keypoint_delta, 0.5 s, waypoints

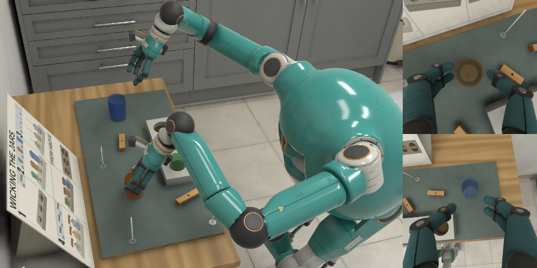R -172 871 1341, -48 87 -12, -24 0 97, 50, tips 0 -34 145, 12 33 147, -12 33 146. L -141 970 979, -52 85 6, 12 0 99, 61, tips 0 40 145, 12 -38 147, -12 -38 147. Camera 1040, 3 64 77, 100 -4 0

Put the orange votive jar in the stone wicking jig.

R500500500501500496499500504t500500500i500500500m500500500 L500507500497500481502500519t500490500i500511500m500511500
